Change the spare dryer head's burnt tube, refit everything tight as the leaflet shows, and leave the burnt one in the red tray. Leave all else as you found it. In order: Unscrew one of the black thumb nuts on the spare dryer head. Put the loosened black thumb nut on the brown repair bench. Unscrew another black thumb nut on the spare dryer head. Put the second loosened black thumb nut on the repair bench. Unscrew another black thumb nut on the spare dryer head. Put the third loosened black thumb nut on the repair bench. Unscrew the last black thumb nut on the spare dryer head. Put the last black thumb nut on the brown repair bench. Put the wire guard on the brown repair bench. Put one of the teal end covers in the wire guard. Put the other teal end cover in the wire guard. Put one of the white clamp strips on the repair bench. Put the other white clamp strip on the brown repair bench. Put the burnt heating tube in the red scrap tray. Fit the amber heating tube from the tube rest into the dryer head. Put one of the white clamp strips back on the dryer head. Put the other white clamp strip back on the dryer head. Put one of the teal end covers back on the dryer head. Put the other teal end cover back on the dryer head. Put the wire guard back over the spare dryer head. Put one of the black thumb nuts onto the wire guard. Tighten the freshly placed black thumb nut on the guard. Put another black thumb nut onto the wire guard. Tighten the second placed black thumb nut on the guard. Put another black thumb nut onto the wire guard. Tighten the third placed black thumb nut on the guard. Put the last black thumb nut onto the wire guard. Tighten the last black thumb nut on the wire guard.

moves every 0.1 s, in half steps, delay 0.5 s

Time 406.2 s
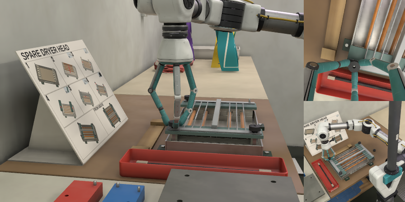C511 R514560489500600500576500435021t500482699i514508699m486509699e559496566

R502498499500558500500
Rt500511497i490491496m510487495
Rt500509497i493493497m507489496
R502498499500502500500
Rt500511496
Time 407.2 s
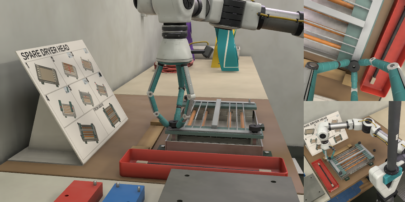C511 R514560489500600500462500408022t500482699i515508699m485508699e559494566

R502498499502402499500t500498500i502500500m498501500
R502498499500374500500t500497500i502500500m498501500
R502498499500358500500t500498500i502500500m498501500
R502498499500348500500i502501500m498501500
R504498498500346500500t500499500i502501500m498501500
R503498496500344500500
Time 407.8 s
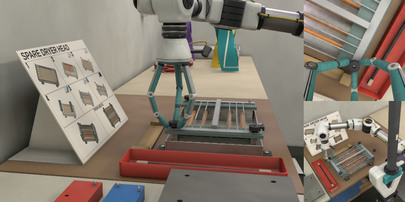C511 R514560489500600500484500401026t500480699i517511699m483509699e559495566

R504498498500344500500i501501500m499501500
R502498499498344501500
R502498499498344501500
R502498499498344501500
R501498497501344502500
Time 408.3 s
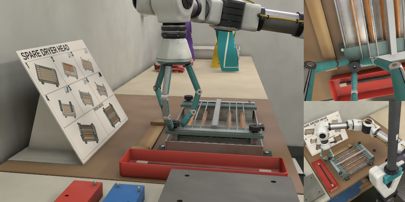C511 R514560489501600500576500435032t500477699i519511699m480511699e559496565

R503498496501346502500
R503498496500346500500
R501498497500344500500
R502498499500344500500
R502498499500344500500
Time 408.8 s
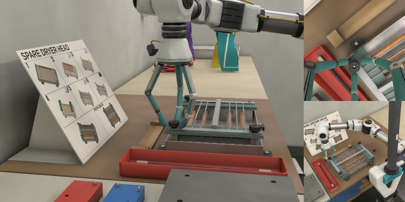C511 R514560489500600500591500541034t500477699i520512699m480512699e559497566

R502498499500344500500
R501498497500344500500
R501500497500344500500
R503500496500344500500
R504498498500344500500
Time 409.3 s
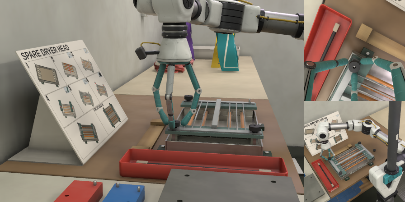C511 R514560489500600500503500600034t500477699i520512699m480512699e559498566

R502498499500344500500
R502498499500346500500
R501498497500346500500
R501498497500372500500
R501498497500418500500
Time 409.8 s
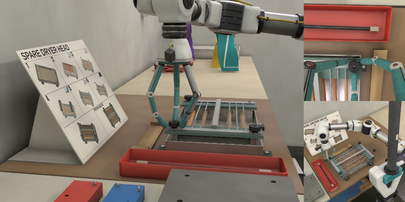C511 R514560489500600500411500547034t500477699i520512699m480512699e559499566

hold
hold
hold
hold
R502498499500502500500t500501500i498499500m502499500
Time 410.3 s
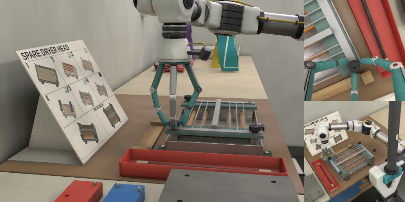C511 R514560489500600500415500447034t500477699i520512699m480512699e559499566

R502498499500506500500t500504500i496498500m504498500
R502498499500512500500
R503498496500524500500t500504500i496498500m504498500
R503498496500548500500t500504501i496497500m504498500
R501498497500576500500i501500500m504497500
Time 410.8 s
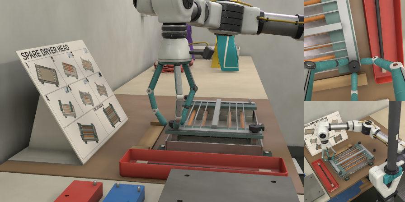C511 R514560489500600500421500439033t500477699i520512699m480512699e559499566

R502498499500608500500t500502500i496498499m503497499
R502500499500632500500t500507497i489495496m509493496
R503500496500646500500t500509496i487493495m511491495
R503498496502652499500
R503498496502654499500t500510496i488493495m512490495
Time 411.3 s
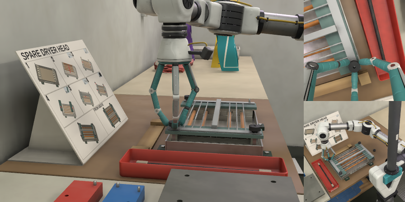C511 R514560489500600499408500461024t500482700i517509700m485510700e559499566

R503498496500656500500t500511496i487492495m513489494
R503498496501656502500t500513496i485491495m515488494
R503498496501656502500t500512496m515487493
R501498497500656500500
R501498497500656500500i485490494
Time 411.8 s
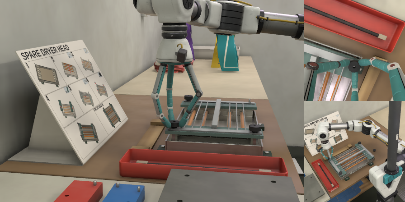C511 R514560489500600500418500557022t500482699i515508699m486510699e559498566

R501498497500656500500
R501498497500656500500
R501498497500656500500
R501498497500656500500
R501498497500656500500
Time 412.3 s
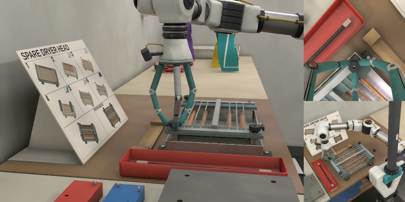C511 R514560489500600500515500599021t500483698i514509699m486509699e559497566

R501498497500656500500i486490494m514486493
R499498498501656502500e499504498
R499498498502656499500
R499498498502656499500
R500498500500656500500
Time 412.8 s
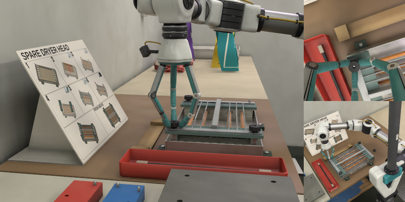C511 R514560489500600500596500529021t500483698i515508699m486509699e559496566

R500498500501656502500
R500498500500656500500m513486494
R500498500500656500500
R502498499500648500500
R502498499502606499500
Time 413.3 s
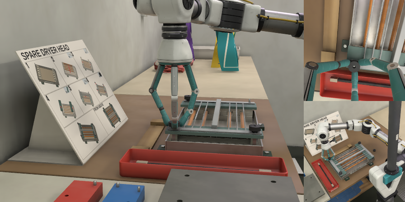C511 R514560489500600500568500427021t500482698i515508699m486509699e559496565

R502498499502558499500
hold
R503496501500508500500i487490495m513486494
hold
hold
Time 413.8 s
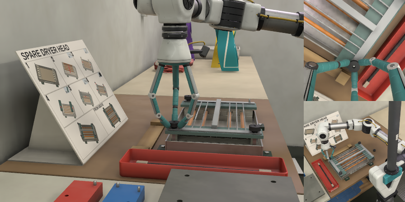C511 R514560489500600500471500404021t500482698i515508699m486508699e559495566

hold
R503498501500492500500t500507498i493495498m507493497
R503498501500480500500t500501500i499500500m501500500
R503498501500450500500t500499500i501500500m499500500
R502498499500418500500t500498500i502500500m499501500
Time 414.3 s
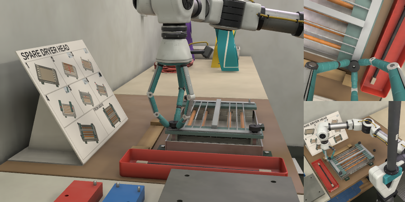C511 R514560489500600500461500408021t500482698i515508699m486508699e559495566

R502498499500386500500t500497500m499501500
R502498499500364500500t500497500i502499500m498501500
R504498498501352502500
R504498498501346502500t500501500
R504496498500346500500
R502496499500344500500t500501500i502501500m498501500
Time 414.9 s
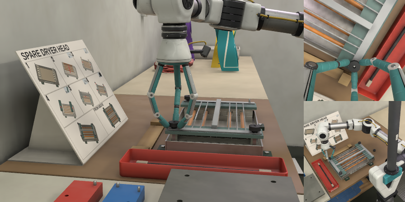C511 R514560489501600500492500400026t500480699i517510700m484509699e559495566

R501498497500344500500t500498501i502502500
R501498497500344500500m498501500
R501498497500344500500m499501500
R502498499500344500500t500499500
R504498498500344500500
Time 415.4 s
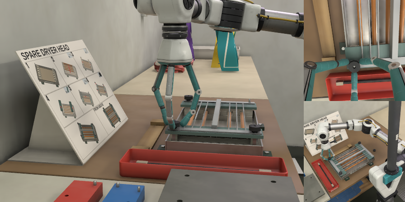C511 R514560489500600500589500454029t500479699i518510700m482510699e559496566

R504498498500344500500
R501498497500346500500
R501498497500346500500
R502498499498344501500
R502498499500344500500
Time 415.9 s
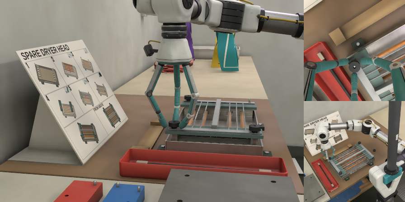C511 R514560489500600500586500551034t500477700i520511700m480512699e559497565

R502500499500344500500
R501500497500344500500
R503498496500344500500
R502498499500344500500
R502498499500344500500
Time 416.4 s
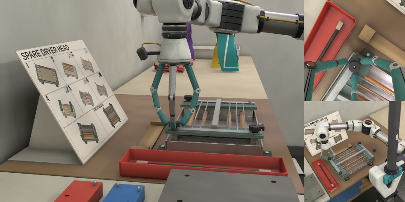C511 R514560489500600500492500600034t500477700i520511700m480512699e559498566

R502498499500346500500
R501498497500346500500
R501498497500352500500
R501498497500394500500
R503498496500442500500
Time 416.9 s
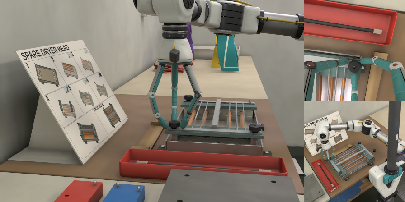C511 R514560489500600500407500536034t500477700i520511700m480512699e559499566

hold
hold
hold
hold
R502498499500502500500t500505500i495498500m504497500
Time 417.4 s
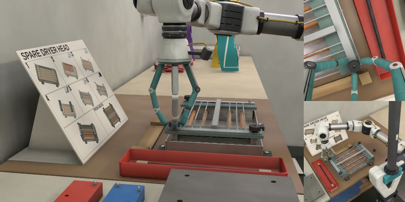C511 R514560489500600500417500444034t500477700i520511700m480512699e559499566

R502498499500506500500
R502498499500512500500t500505500i495497500m504498500
R501498497500524500500t500505500i496497500m504498500
R501498497500548500500t500501500i500499500m505498500
R501500497500576500500t500503499i495497498m504497499
R502500499500606500500t500509497i487495496m510493496
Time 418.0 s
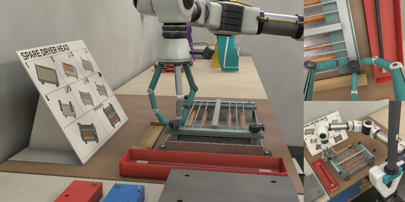C511 R514560489500600500420500440029t500479700i518511700m482510699e559499566

R502500499502632499500t500511496i485494495m510491495
R502498499502646499500i487494495
R501498497502652499500
R502498499501654502500t500511497i486493495m511490495
R504498498501656502500t500512496i485492494m513489494
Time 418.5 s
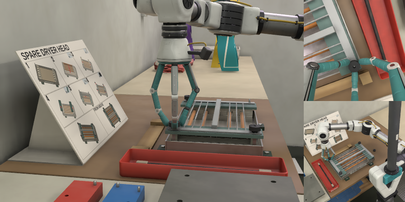C511 R514560489500600499405500468023t500482700i516508700m485510700e559499566

R504498498501656502500t500514496i483491494m515488494
R503498496500656500500
R501498497500656500500
R501498497500656500500m514487494
R501498497500656500500
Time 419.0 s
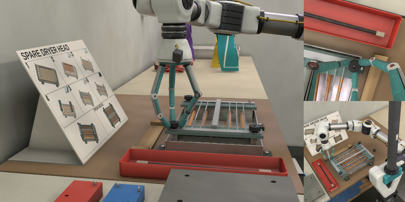C511 R514560489500600500425500566022t500483699i515509699m486509699e559498566

R503498496500656500500
R503498496500656500500
R503498496500656500500
R501498497500656500500
R501498497500656500500
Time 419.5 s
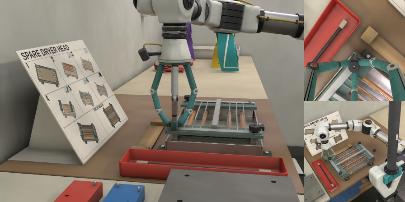C511 R514560489500600500526500597021t500483699i514509699m485509699e559497566

R501498497502656499500
R501498497502656499500
R501498497502656499500e500502496
R501498497501656502500i484490494m514486493
R501498497501656502500
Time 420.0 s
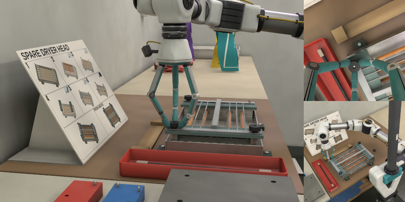C511 R514560489500600500598500518021t500483699i514509699m486509699e559496566

R501498497500656500500
R502498499500656500500t500509497i488494496m508488496
R502498499500648500500i488496496
R502498499500606500500t500511496i485496495m507485495
R504498498500560500500t500513496i482497495m508483495
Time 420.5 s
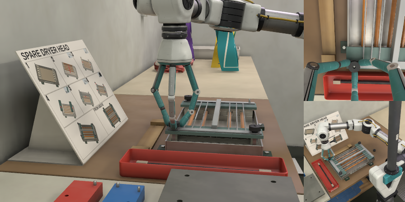C511 R514560489500600500560500420021t500483699i515508699m486509699e559496566

R504498498t500514496i479497494m509480494
Ri477497493m511488495
Ri477498493
Ri476498493m512489495
R504498495500496500500t500506498i488499497m506494498
